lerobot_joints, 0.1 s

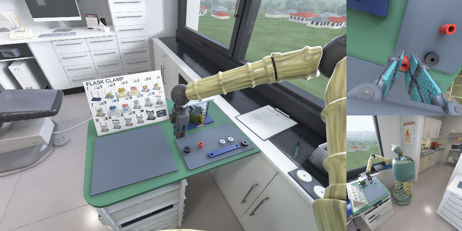R joints 115 33 54 112 -78 -63 -37, 680 -89 75, 1 0 -100, -96 -27 -1, 15. Torso joints 544. Base. Head -5 40. Camera 135 -8 657, 76 -7 -64, -9 -100 0
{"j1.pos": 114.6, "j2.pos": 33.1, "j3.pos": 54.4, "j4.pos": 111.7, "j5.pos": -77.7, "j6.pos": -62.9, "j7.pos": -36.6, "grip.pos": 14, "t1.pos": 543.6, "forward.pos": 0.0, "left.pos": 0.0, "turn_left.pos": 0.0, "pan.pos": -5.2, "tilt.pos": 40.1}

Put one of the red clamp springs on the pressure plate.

{"j1.pos": 117.1, "j2.pos": 33.9, "j3.pos": 56.2, "j4.pos": 109.5, "j5.pos": -73.6, "j6.pos": -66.5, "j7.pos": -40.2, "grip.pos": 9, "t1.pos": 543.5, "forward.pos": 0.1, "left.pos": 0.0, "turn_left.pos": 0.0, "pan.pos": -5.3, "tilt.pos": 40.1}
